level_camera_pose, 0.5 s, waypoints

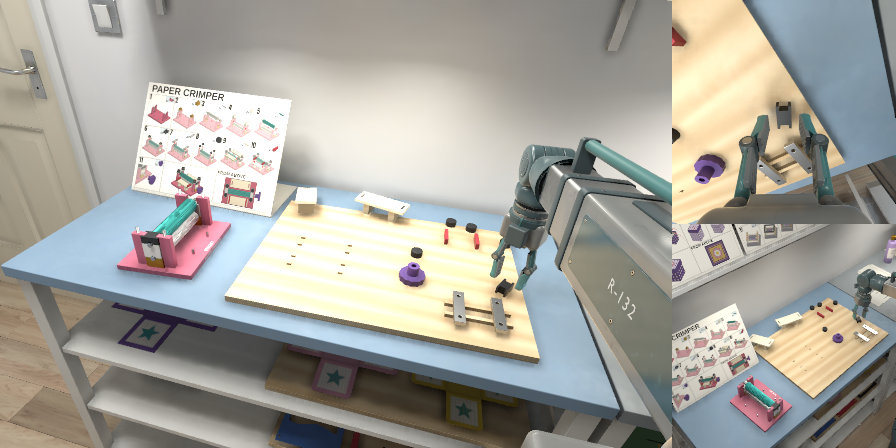R 362 475 617, 0 100 0, 71 0 -71, 39. Base. Camera 529, 3 52 85, 100 -5 0
R590619404500600500571500429039 B500500500

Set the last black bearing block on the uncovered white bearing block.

R590622404
